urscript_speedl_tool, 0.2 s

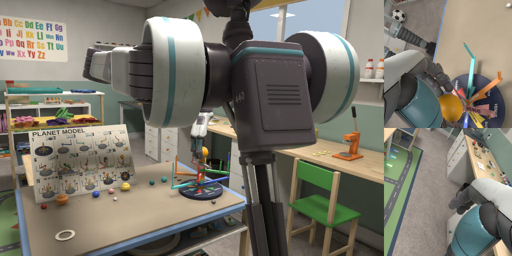R 278 184 1580, 0 100 0, -29 -1 96, 119, tips 21 -14 152, 30 130 154, 6 130 155. L 52 333 1172, 17 93 34, 25 -37 90, 57, tips 21 -19 153, 34 -97 154, 9 -97 155. Camera 536, 1 20 98, 100 -3 0

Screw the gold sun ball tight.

speedl(in_tool([0.000, 0.000, 0.000, 0.00, 0.00, 0.00]), a=5) # right
rq_move(0) # right
set_thumb([0.000, 0.000, 0.000]) # right
set_index([0.000, 0.000, 0.000]) # right
set_middle([0.000, 0.000, 0.000]) # right
speedl(in_tool([-0.001, 0.001, -0.005, -0.02, 0.11, -0.28]), a=5) # left
rq_move(129) # left
set_thumb([0.000, 0.000, 0.000]) # left
set_index([0.000, 0.000, 0.000]) # left
set_middle([-0.005, 0.009, 0.000]) # left
